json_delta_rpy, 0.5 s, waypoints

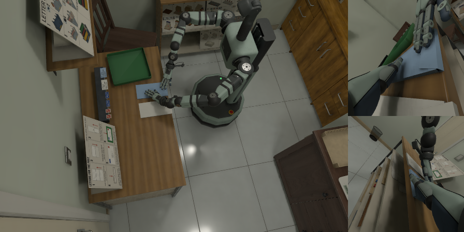R 541 59 800, 8 11 -99, 51 85 13, 28, tips 47 87 62, 21 124 78, 1 133 81, -16 123 80. L 656 185 795, 17 -18 -97, -61 75 -25, 25, tips 47 -87 62, 23 -121 81, 4 -129 86, -15 -122 82. Base. Camera 818 1016 2589, -14 -35 -93, -98 20 7

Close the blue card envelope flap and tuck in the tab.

{"right": {"position": {"x": -14.7, "y": 0.3, "z": -7.2}, "rotation": {"roll": -1.8, "pitch": 1.2, "yaw": 0.6}, "grip": 0.15, "thumb": {"thumb_x": 0.0, "thumb_y": 0.1, "thumb_z": -0.1}, "index": {"index_x": 2.8, "index_y": -5.2, "index_z": 6.5}, "middle": {"middle_x": 4.1, "middle_y": -9.3, "middle_z": 10.6}, "ring": {"ring_x": 2.0, "ring_y": -3.0, "ring_z": 4.3}}, "left": {"position": {"x": -1.9, "y": 3.1, "z": -9.6}, "rotation": {"roll": 1.5, "pitch": 2.1, "yaw": 0.6}, "grip": 0.12, "thumb": {"thumb_x": -0.2, "thumb_y": 0.3, "thumb_z": 0.7}, "index": {"index_x": -0.2, "index_y": 0.8, "index_z": -0.1}, "middle": {"middle_x": -3.4, "middle_y": 15.8, "middle_z": 13.2}, "ring": {"ring_x": -0.1, "ring_y": 0.1, "ring_z": 0.2}}, "base": {"forward": -0.1, "left": 0.0, "turn_left": 0.0}}
